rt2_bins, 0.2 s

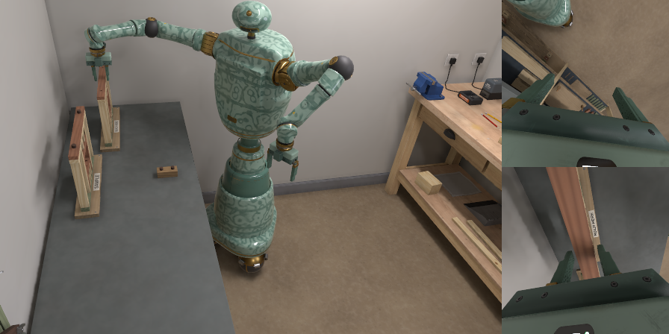R 481 -549 1127, 0 -1 -100, -82 58 0, 44. L 310 422 1007, 0 0 -100, 1 100 0, 110. Base. Camera 1450 1154 2021, -63 -49 -60, -65 75 7

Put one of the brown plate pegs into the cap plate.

0 128 128 135 128 128 128 152 128 128 128 128 128 128 0 128 128 128
